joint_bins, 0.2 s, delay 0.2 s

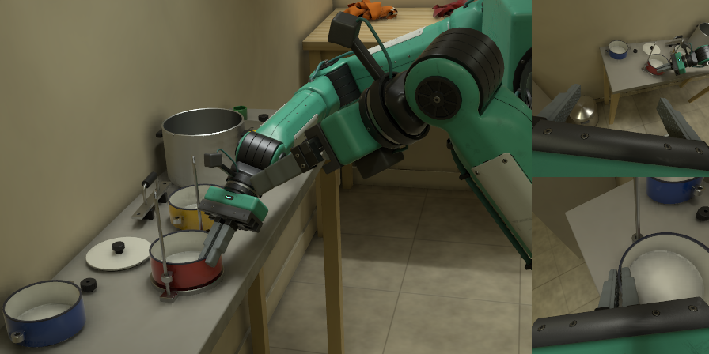R joints 66 19 -85 94 -130 40 23, 621 130 57, 38 68 -63, 86 -50 -2, 6. L joints -12 63 63 120 -77 90 -14, 414 510 387, 72 -42 -56, -53 -85 -4, 110. Torso joints 655. Base. Camera 328 1273 704, 15 -91 -39, -99 -13 -7

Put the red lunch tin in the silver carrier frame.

128 128 128 128 128 128 128 55 128 128 128 128 128 128 128 255 128 128 128 128
